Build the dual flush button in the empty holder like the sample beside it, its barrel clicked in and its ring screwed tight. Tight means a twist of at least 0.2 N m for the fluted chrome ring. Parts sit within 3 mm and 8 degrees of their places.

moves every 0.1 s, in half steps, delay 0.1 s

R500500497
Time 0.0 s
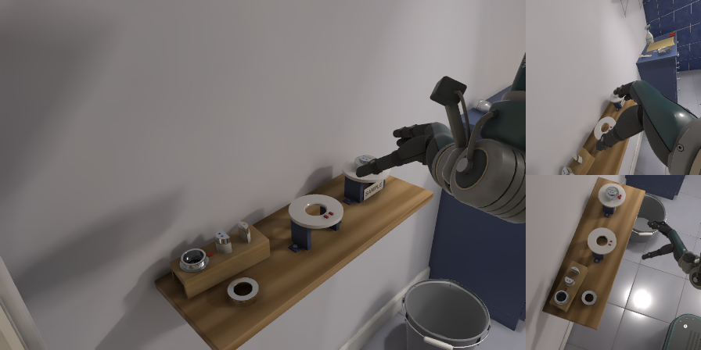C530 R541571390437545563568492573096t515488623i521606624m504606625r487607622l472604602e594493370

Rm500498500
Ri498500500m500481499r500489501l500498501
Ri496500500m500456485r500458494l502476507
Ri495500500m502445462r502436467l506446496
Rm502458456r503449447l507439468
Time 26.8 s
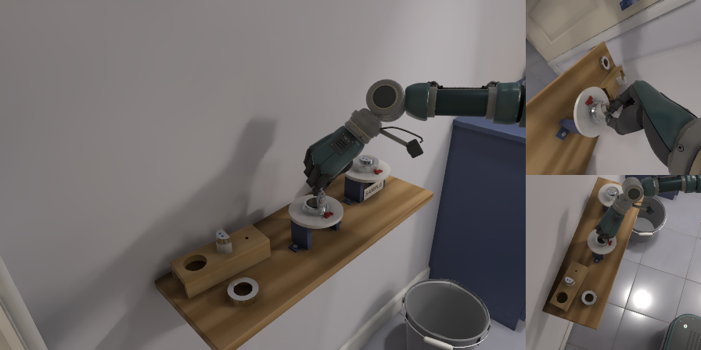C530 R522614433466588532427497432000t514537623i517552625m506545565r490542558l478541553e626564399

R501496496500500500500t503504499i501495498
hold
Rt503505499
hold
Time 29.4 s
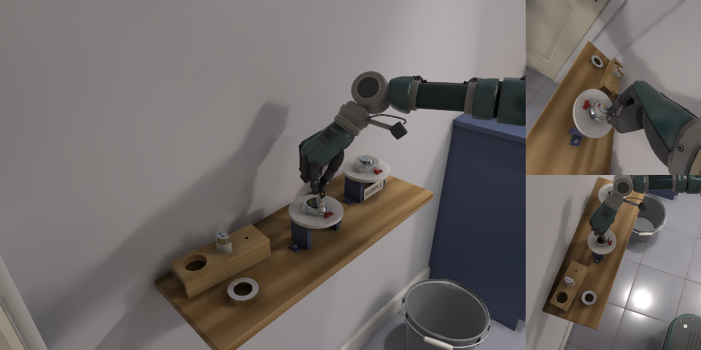C530 R522614435483598511414491450000t515540623i517551625m506544568r490541560l479540554e617563399

R504514498i500495498m500500499
R504512498t501503500i501493498r500501499l500501499
R502514497i501495498
R501496496t501500500i500498500r500500499l501500500
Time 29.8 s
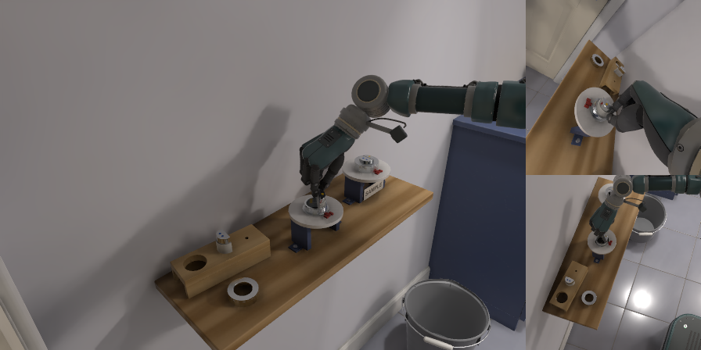C530 R522616435483598511414491450000t515541623i517552626m506544567r490542559l478541554e617564399

Rt500499500i500501500m500500501r500499501l500499501
Rt500498500i500501500r500499501
Rt500497500i500502500
Rt500497500i500502500
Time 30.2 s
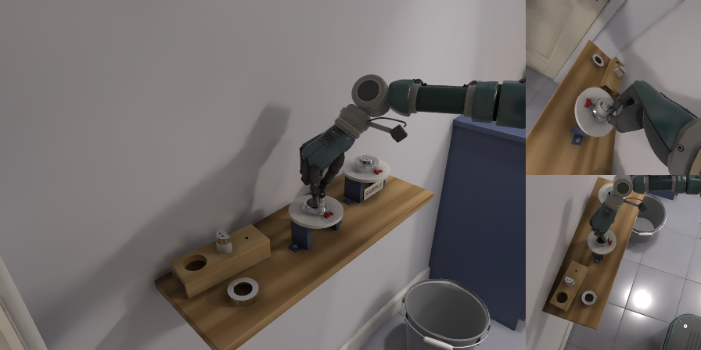C530 R522615435483598511414491450000t514539624i516554626m506544568r490541560l478540555e617563399

Rt500493500i499508499m500500501r500500501l501500501
Rt500490501i498513499m500500502r500500502l501500502
Ri499510500m500501503r500498503l500500503
R500498497t500496500m500500502r500498503
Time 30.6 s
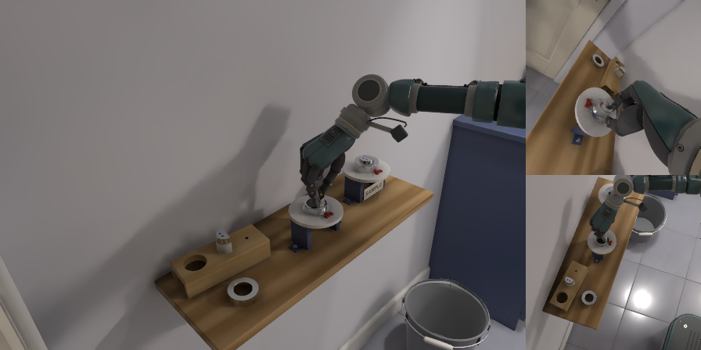C530 R522615435483598511414491450010t514529624i515565625m506544570r490541562l479540556e617563399

Rt501499500m500500502r500499503l500500502
R501496498t500507500i500495500m500499504r500501503l501499502
R500494497t500505501i500494500
R500492497497502500500t500505500i500493500
R497494498494506498500t501505500i501494500
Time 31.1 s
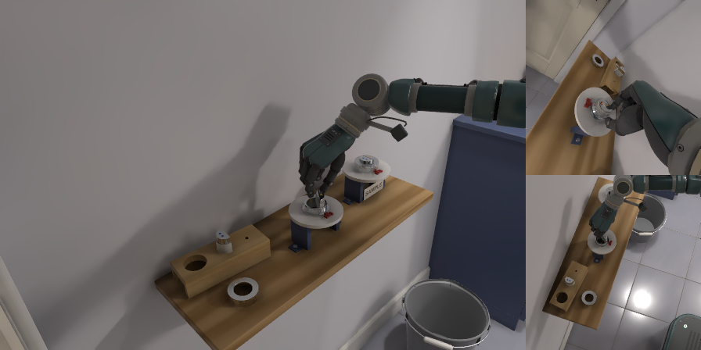C530 R522614435483598511414491450005t515533625i515562626m507543574r490540566l479539559e617563399

R498498499491508496500t500505500i501493500
R496500499492508494500t500505500i501493500
R497500500492510494500t500505500i501493500
R497500498490510493500t500505500i500498499
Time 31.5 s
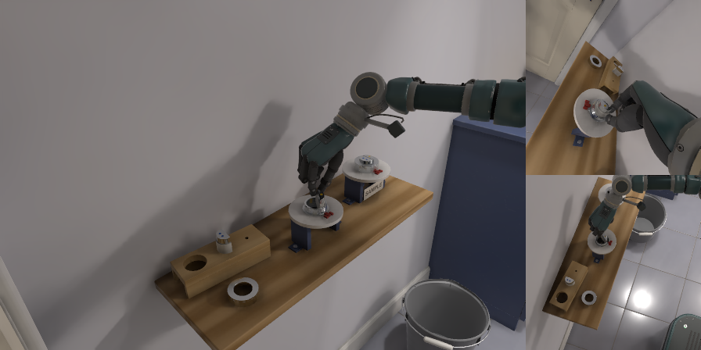C530 R522614435486599506411490455000t515538625i516555626m507543574r490540566l479539559e614563399

R498502499489510494500t500503499i501494498
R498500499489510494500t501503498i501493498m500500497r500500497l500501498
R498500499491510496500
R498500499492510494500t501503499m500500497r500500497l500500497
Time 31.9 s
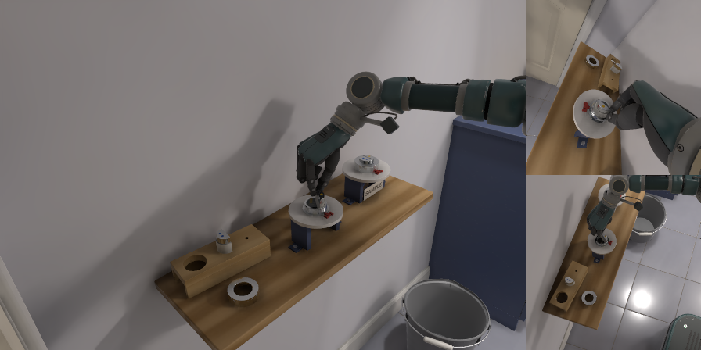C530 R521615435491600499407491464000t515541624i517552626m507544572r490540564l479539558e612563399

R498504499492508494500m500500497r500500497l500500498
R500506497m500500497r500501498l500501498
R502510497497500500500t501504499i501495498r500501498
R502512497i501494498m500500498r500501498l500501499
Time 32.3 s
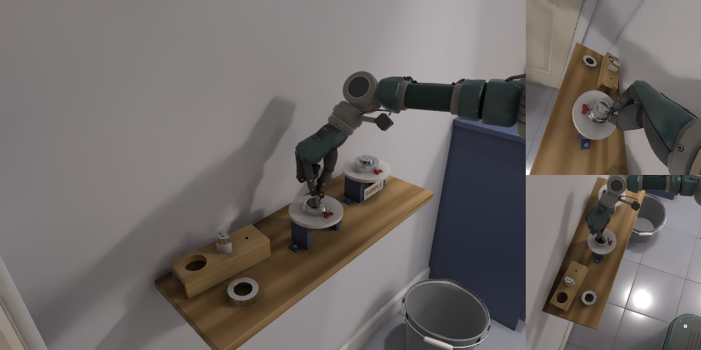C530 R521615435493600495406492467000t514542624i517551625m507544569r490541561l478540555e610563399

R501498496500500500500t501502499i500497499m500500499r500500499
Rt501499500i500499500m500500501r500499501l500499500
Rt501498500i500501500l500499501
Rt501497501i500501500
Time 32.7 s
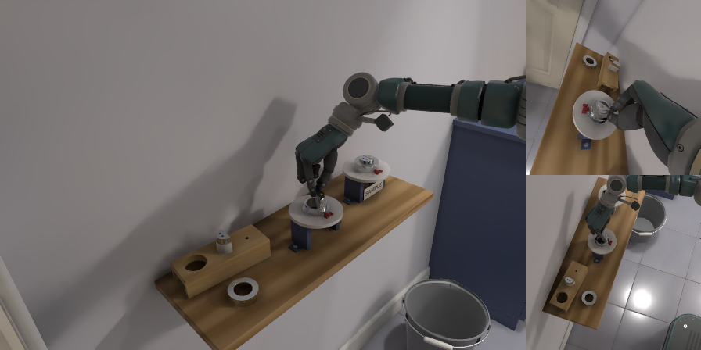C530 R521615436493600495406492467000t514542623i516552626m507544569r490541561l478540555e610563399

Rt501497500i500502499
Rt501497500i500504500
Rt501491500i499513499m500500502r500500502l501500501
Rt501487500i498518497m500500503l501500502
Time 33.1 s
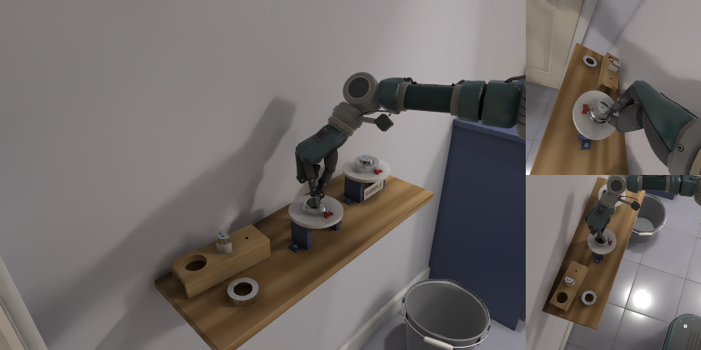C530 R521615435493600495406492467000t515535624i516557626m507544570r490540563l479540556e611563399

Rt500490501i498515498m500500504r500500502l501499502
Rt500495501i499507500r500500502l500500502
Rt500496501i500503502r500500502l500500502
R500498497t500497500
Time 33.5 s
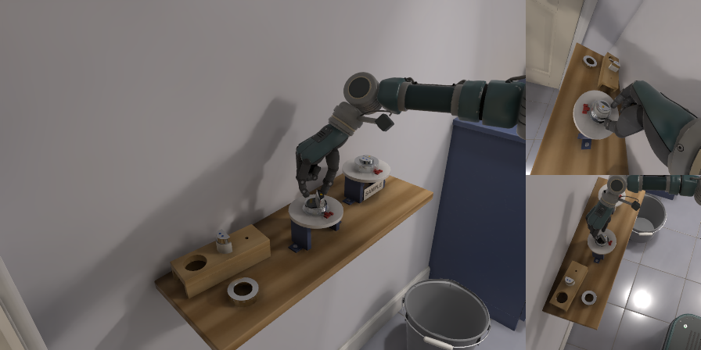C530 R521615435493600495406492467014t515527625i515569625m507543573r490540565l479539559e611563399

R500496497r500500501
Rm500500501
hold
R499494494503502500500
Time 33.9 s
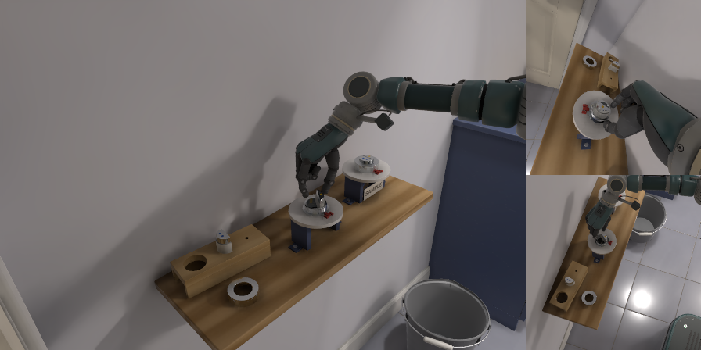C530 R521615435493600495406492467017t515525624i515570626m507543574r490540566l479539559e610563399

R500490493507504500500
R505488484523512503500
R509492474539522505500
R511492466549526505500
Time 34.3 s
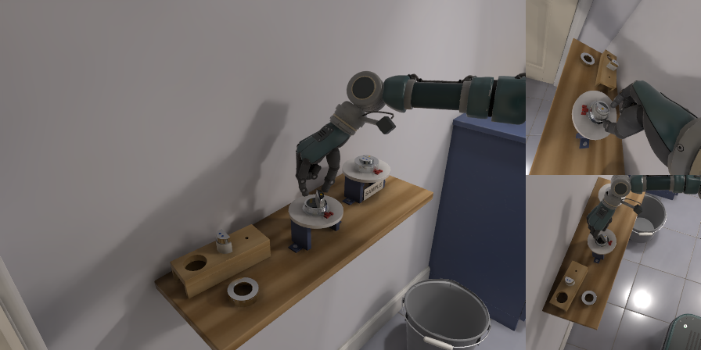C530 R522614434492599510404495474017t515525624i515570626m507543574r490540566l479539559e620560400

R509494464551528506500
R504498465546524505500e536450495
R502500471536518505500
R500498483525512504500
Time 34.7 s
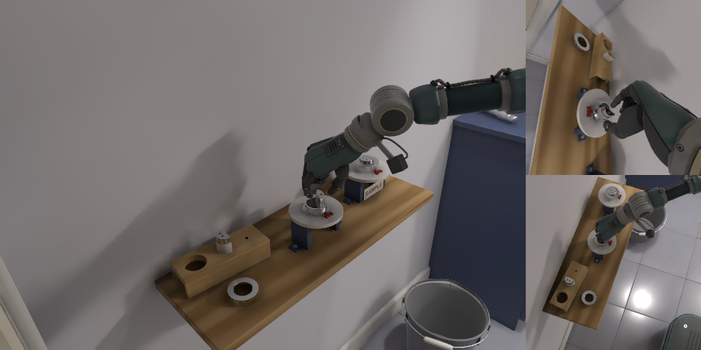C530 R523612429493590544401497490017t515524624i515570626m507543574r490540566l479539559e629551399

R502500491512508501500
R502500497504504501500
hold
hold
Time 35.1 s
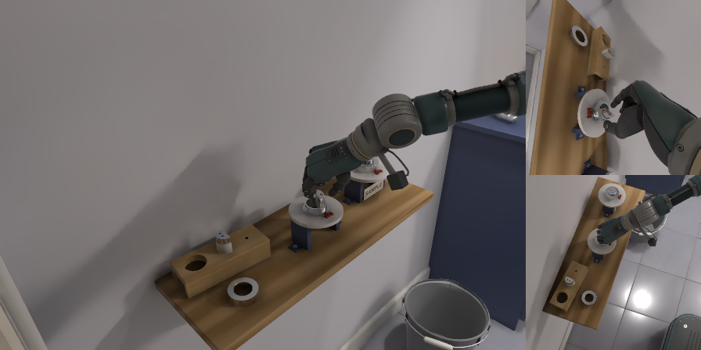C530 R523612429494588547400497492017t515524624i515570626m507543574r490540566l479539559e630552399

hold
R498502499500498497500t501501500i500499500
R499504502500496497500t501503500i500496500
R498506503500494497500t500505500i500494500
R499506504500494497500t500505500i500494500
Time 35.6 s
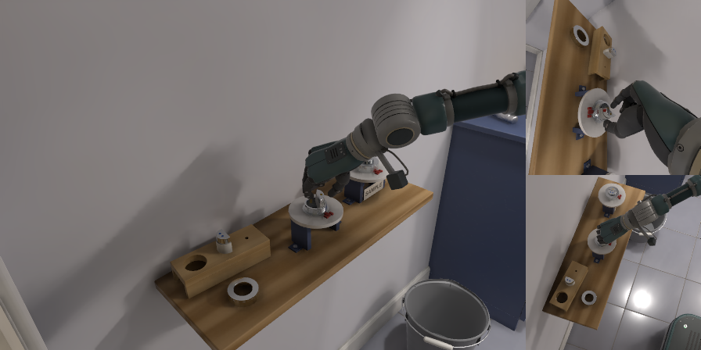C530 R523613430494588546401498490013t515527624i515567626m507543574r490540566l479539559e629552399

Rt500504500i500494500
Rt500504500i501494500
Rt500504500i501494500
Rt500504500i501494500
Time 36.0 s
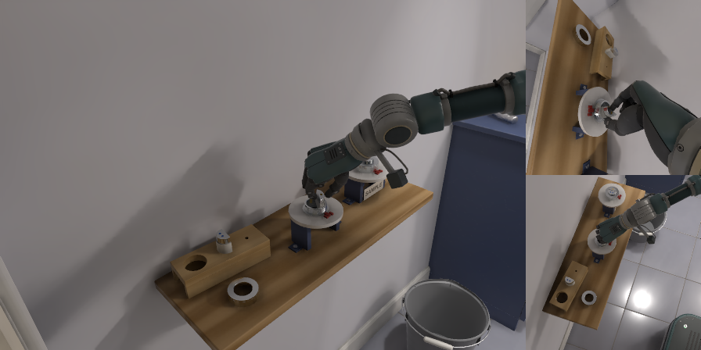C530 R523614430494589546401499488004t515533624i516559626m507543574r490540566l479539559e628552399

Rt500504500i500495500
R500500497t500505500i500499499
Rt500504499i501494498m500500499
Rt500508497i501490496m500500497r500500498l500500498
Ri502488496r500500497l501500497
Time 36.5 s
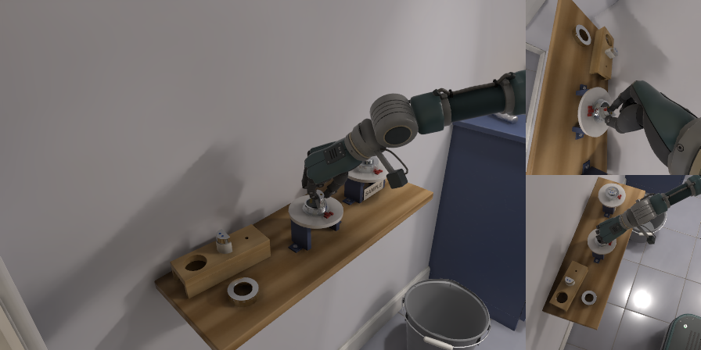C530 R523614430494589546401499488001t515535624i516557626m507544572r490540565l479539558e628552399

Rt501509497m500500497
Ri502489497m500500497r500500497l501501497
Rm500500497r500500497
Rm500500497l500500498
R501498496m500500497r500500497l500500498
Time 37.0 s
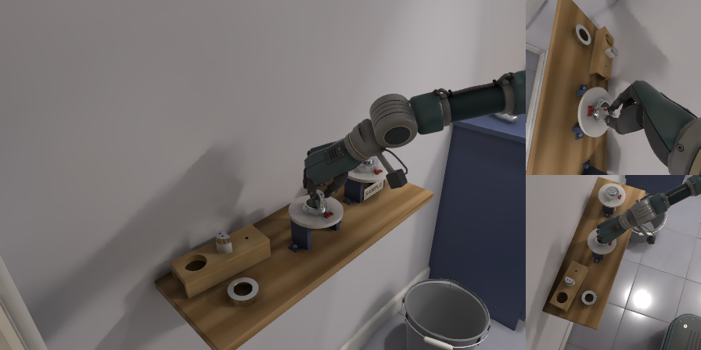C530 R523614430494589546401499488001t515534624i516557626m507544569r491540561l479540555e628552399

R501496496500496497500
R500494497498490496500m500500497r499501497l500501498
R500492500495484494500
R500492500492478494500m500500497l500501498
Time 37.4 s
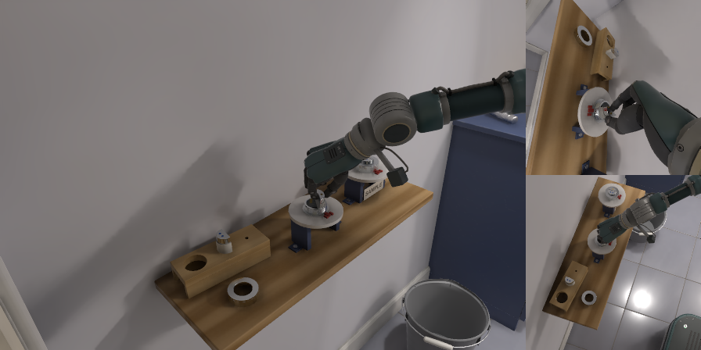C530 R523613430493589545401501484001t516534624i516557626m507544566r490540558l479541553e628551399

R500492503489472492500
R499494504488468493500m500501498r500501499l500501499
R498494506488466493500
R499498504488466493500
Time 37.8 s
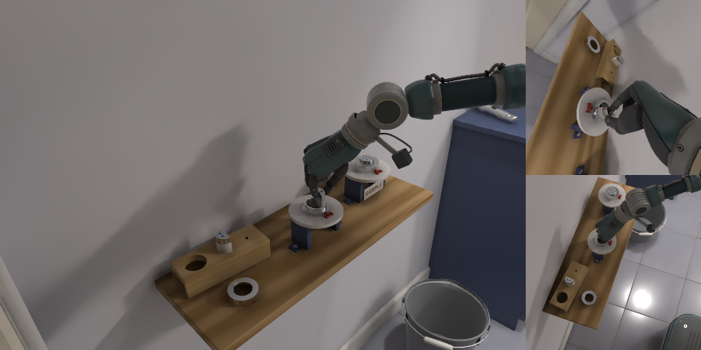C530 R523612431490593536406504465001t516534624i516556626m507544563r490541557l478542551e625553399

R499498504488464493500r500502499
R498500506486466495500e462512501
R498500506488468496500
R499498504490474497500
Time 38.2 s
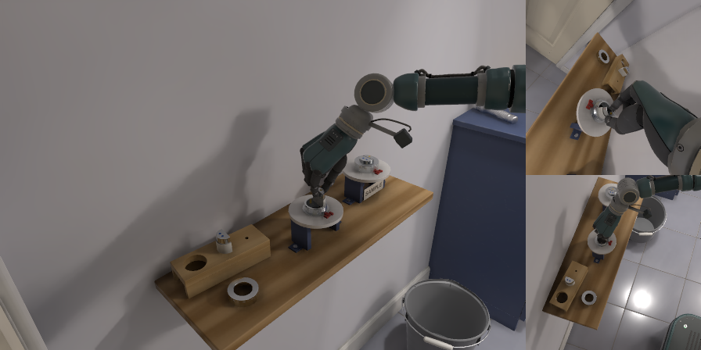C530 R523613432487596523419503442002t516534624i516556626m507545563r490543556l478542551e618556400

R502500501494480498500
R501500498496488499500
R501500498
hold
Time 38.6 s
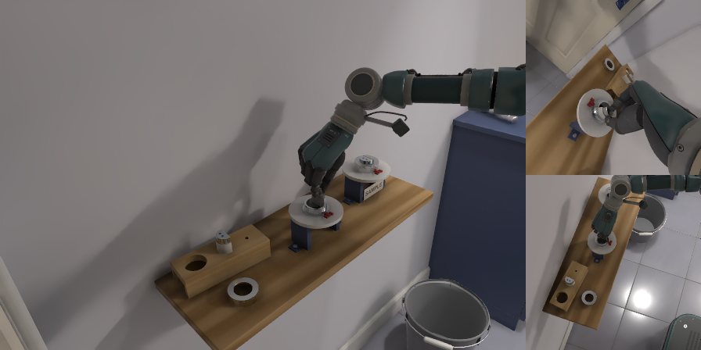C530 R523613433485597518425500434002t516534624i516556626m507545563r490543556l478542551e614558400

hold
hold
hold
R500500497
R500504497
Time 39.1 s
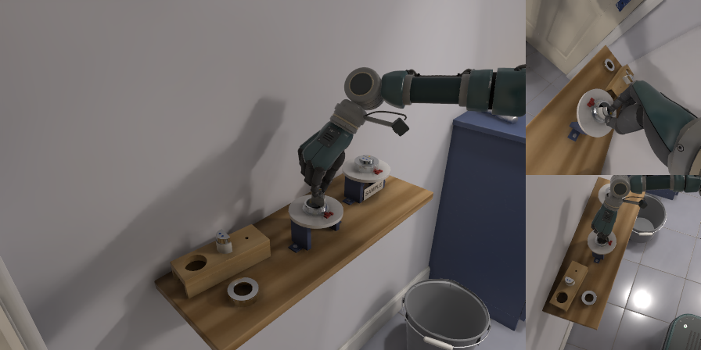C530 R523613433485597518425501434002t516534624i516557626m507545563r490543556l478542551e614558400

R500508497
R500512497
R500512497
R501510498
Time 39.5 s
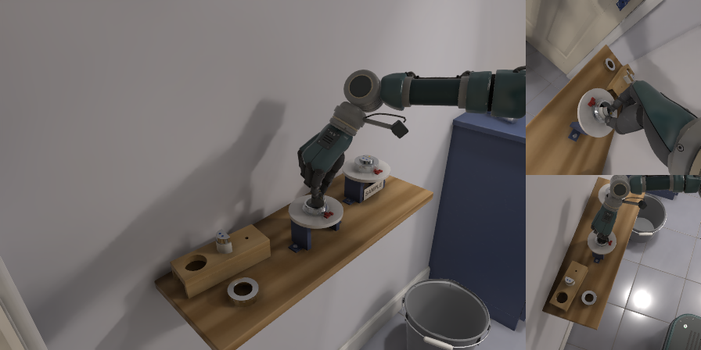C530 R522615433485597518425501434002t516534624i516557626m507545563r490543556l478542551e613559400

R501506498t500505498i501494498
R501504498t500501500i500499500
Rt500499500i500501500
R500500497t500498500i500501500
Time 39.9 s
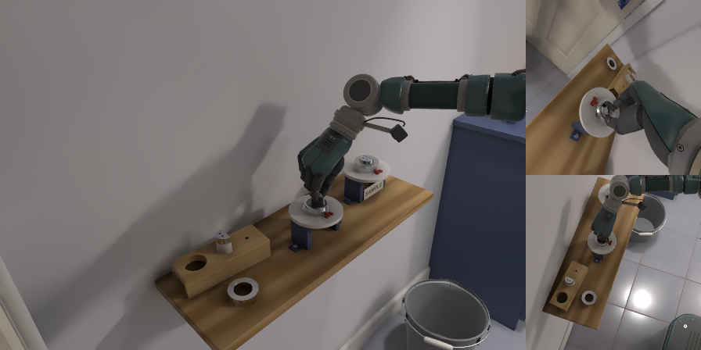C530 R522617433485597518425501434003t516534624i516558627m507545563r490543556l478542551e613560400

Rt500497500i500501499
Rt500497500i500502499
Rt500493500i499509499m500500502r500499502l500499501
Rt500496500i499508500m500499507r500498506l501498505
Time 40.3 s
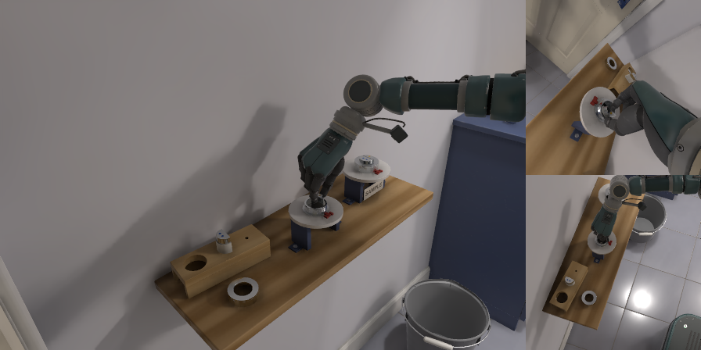C530 R522617433485597518425501434007t516531624i516560626m507545563r490543556l478542551e613560400

Ri499505500m500500506r500499504l500499503
Rm500500503r500497504l501498505
Rm500498504r500498504l500499504
Rt500499500i500501500m499498504
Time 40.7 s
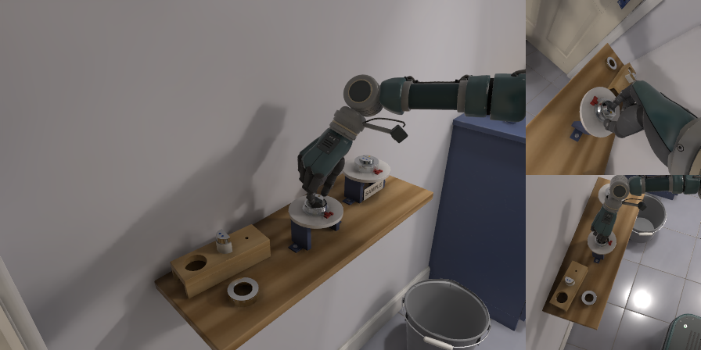C530 R522617433485597518425501434013t516527624i515567626m507544568r490540561l478540556e613560400

R500490497t500493500i500507500m499500505
R501478496t500488500i500512500m500500502r500500502l501500501
R501460496m500501502l501500501
R498448496500502500500r500501501
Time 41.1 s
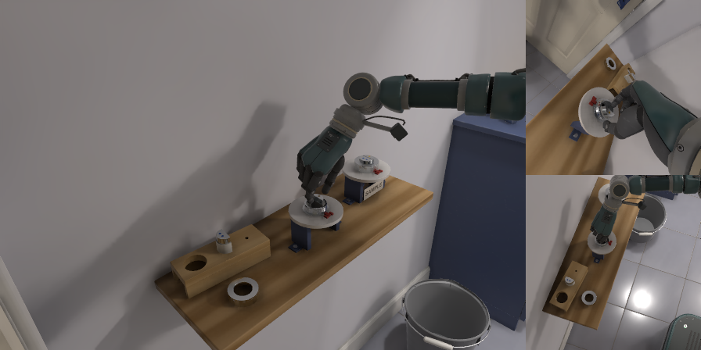C530 R522614433485597518425501434025t515519624i515575626m506543573r490539565l479539559e614558400

R484448491498512499500r500501501
R472458484497526498500
R457476475495542496500e491472498
R446488472495554496500e486472499
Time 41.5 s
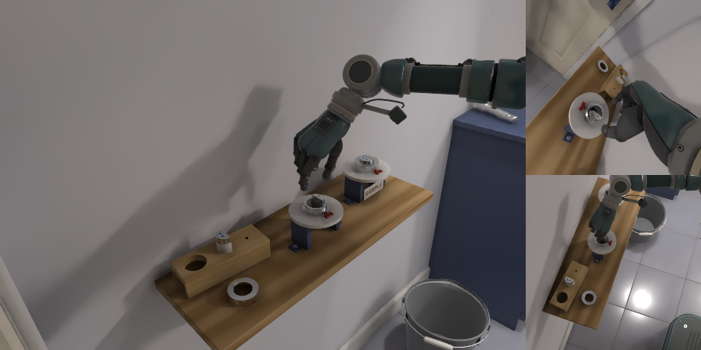C530 R519605431488598518418500443031t515515624i515579626m506543574r490540566l479539559e613553400

R439496468492560497500e474470498
R436500469492562497500e464466495
R436504469491562498500e455464493
R436508469493562500500e447464490
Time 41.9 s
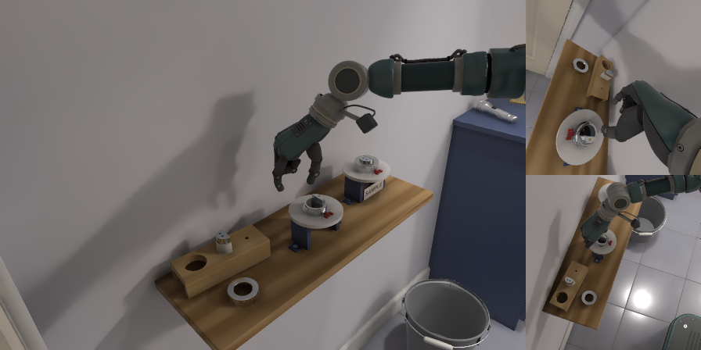C530 R507604426498599516402501481031t515515624i515579626m506543574r490540566l479539559e606546399

R437510470492562501500e441462485
R437510470493564502500
R437512470492564504500
R437512467492564504500
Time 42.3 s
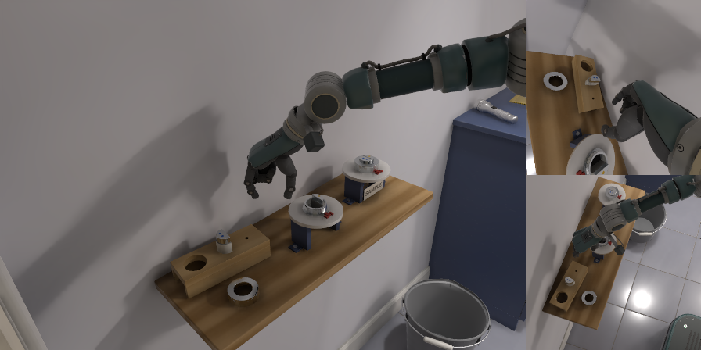C530 R494607421502599510403500524031t515515624i515579626m506543574r490540566l479539559e593538395

R437514470492564504500
R439514471493564502500
R441516472495562504500
R443516472495558506500e424526465
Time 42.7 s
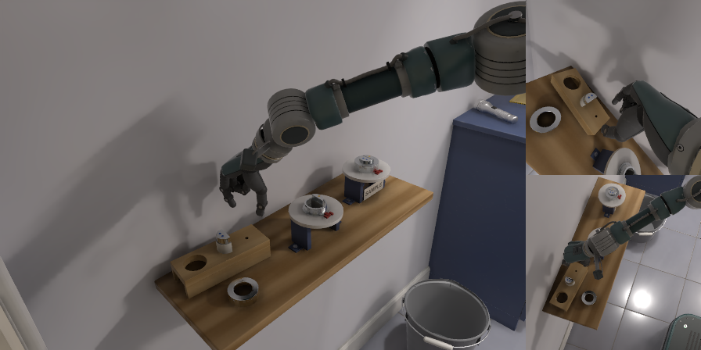C530 R480610414503600503425500566031t515515624i515579626m506543574r490540566l479539559e577537388

R457512477496544505500
R472508484498530503500
R486504492499516502500
hold
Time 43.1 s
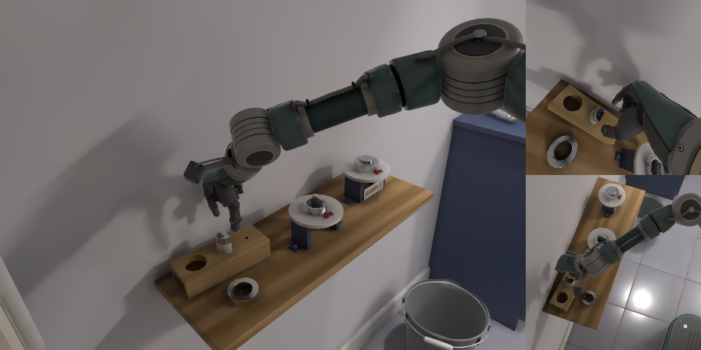C530 R473612411500600500443500582031t515515624i515579626m506543574r490540566l479539559e568540383

hold
hold
hold
R498510493500502500500
R496520492
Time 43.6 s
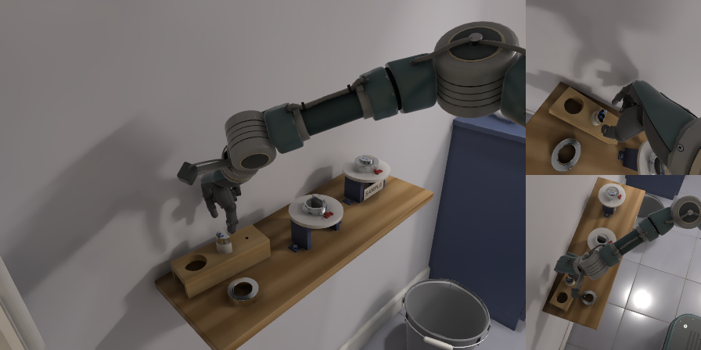C530 R473612411500600500443500582031t515515624i515579626m506543574r490540566l479539559e567541383

R496530492500504500500
R498530496t500503500i500497500
R501526496t500506500i500495500
R501518496i500495500
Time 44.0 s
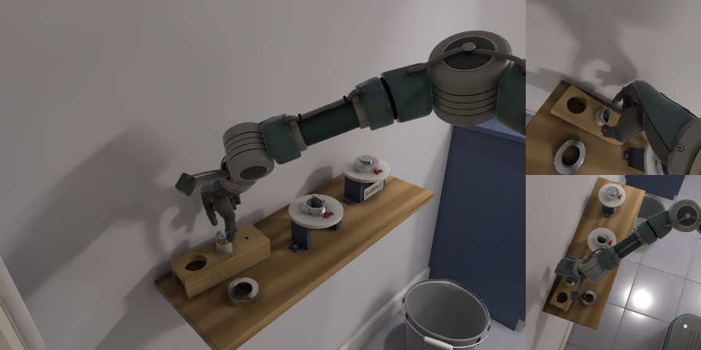C530 R472618411500600500445500584029t516516624i515578626m506543574r490540566l479539559e566544383

Rt500504500i500494500
Rt500504500i500494500
Ri500494500
Rt500504500i500494500
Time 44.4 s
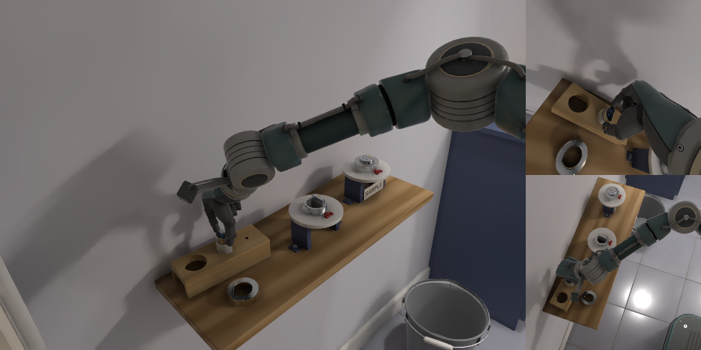C530 R472620410500600500445500584020t516522624i515571626m506543574r490540566l479539559e566545383

Rt500504500i500494500
Rt499500500i500498500
Rt500505499i501493498m500500499r500500499
Rt500511497i501488496m500500497r500500497l500500497
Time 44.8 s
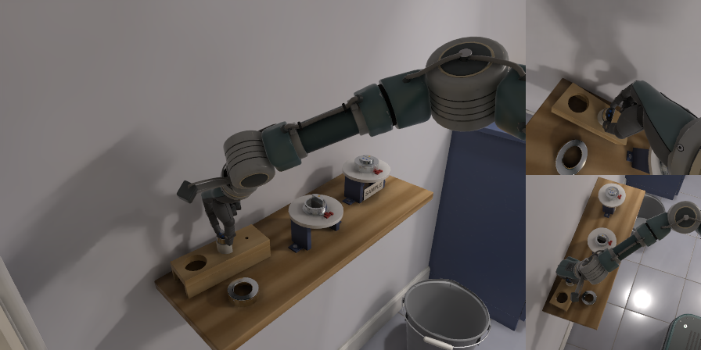C530 R472620410500600500445500584018t515523625i515568626m506543574r490540566l479539559e566545383

Rt501515496i502485495
Ri502486496m500500497r500500497
Rt501515496m500500497r500500497l501501498
Rm500500497l501501498
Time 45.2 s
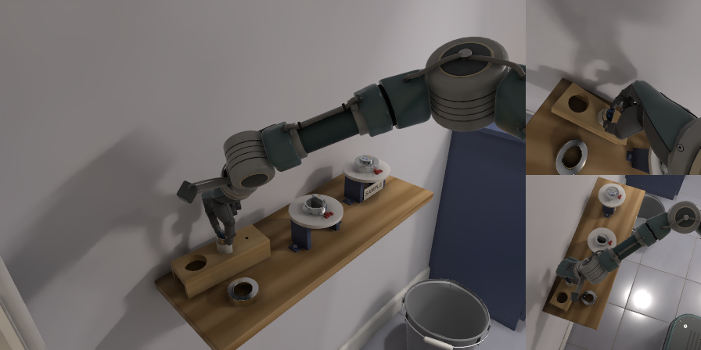C530 R472620410500600500445500584016t515524624i516567625m506544570r490540562l479540556e566545383

Rm500500497r500500497l501501498
R500494497t501514497i501485496m500500497r500500497l500500498
R500484497
R500468497m500500497r500501497l500500498
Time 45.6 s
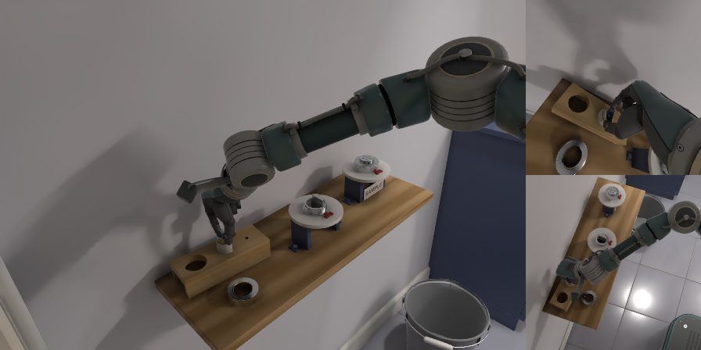C530 R472618410500600500445500584016t515524624i515567625m506544566r491540559l479540553e566544383

R501450496
R500436497
R501430498i502486496m500501498r499501499l500501499
R510430503
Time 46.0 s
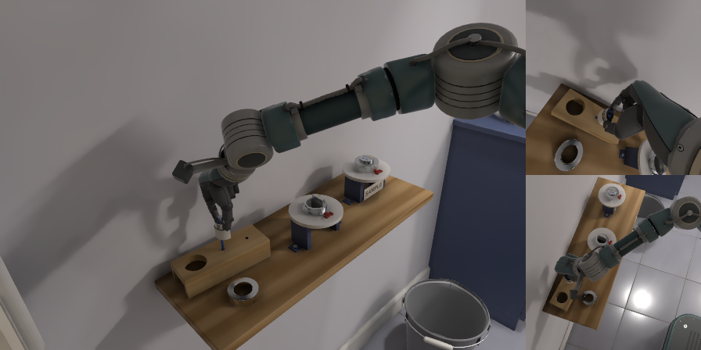C530 R472607410500600500445500584016t515524624i515566625m506544564r490541557l479541552e568539383

R525434507500498500500
R545440517501496498500r500502499l500501499
R568448526501494498500e567464528
R585460534501494498500e581468532
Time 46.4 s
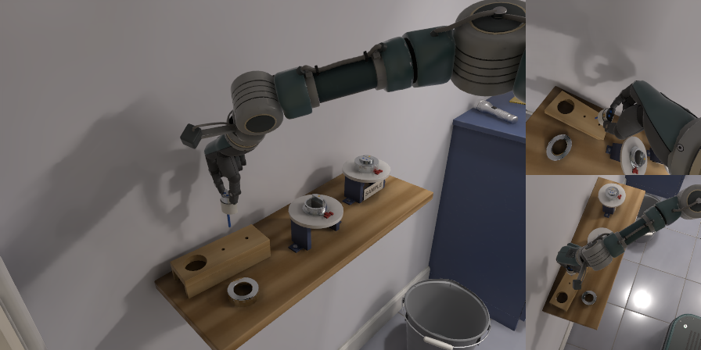C530 R480595414500600501443500582017t515524624i515566625m506545563r490543556l478542551e577532387

R594470538500494500500e593478533
R597482538500492500500e596490532
R598492539500492500500e597496528
R598500539500492497500
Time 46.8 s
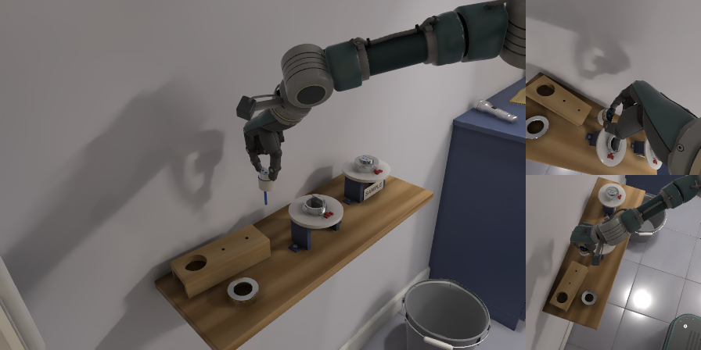C530 R502591423500600501439499579017t515524624i515566625m506545563r490543556l478542551e597528393

R597504538500494497500
R583510533501494498500
R565522524
R539534515500496500500e534516505
